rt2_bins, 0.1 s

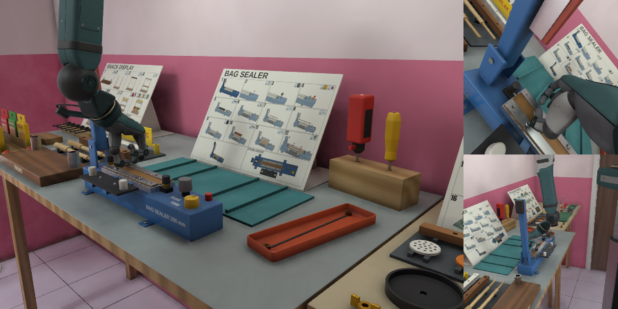R 401 -280 869, 0 -6 -100, 79 -61 4, 3, tips 19 34 105, 20 60 107, 7 44 70. Base. Camera -499 -458 1138, 96 -5 -26, -6 -100 -1

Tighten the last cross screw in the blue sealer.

0 128 128 128 128 128 128 252 126 129 128 129 127 128 128 128 128 128 128 128
